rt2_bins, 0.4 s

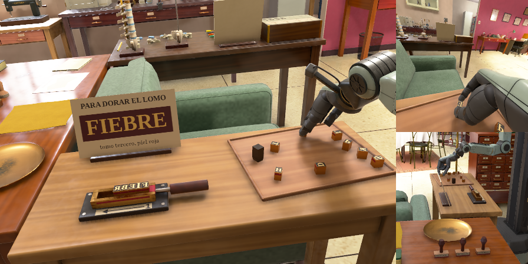R 607 63 820, 32 35 -88, 77 -64 2, 5, tips 20 38 148, 21 72 150, 8 53 84, -13 48 74. Camera -24 452 1213, 86 -15 -49, -21 -98 -7

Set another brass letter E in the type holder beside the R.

0 118 170 154 128 128 140 255 128 128 128 129 127 128 128 128 125 128 129 126
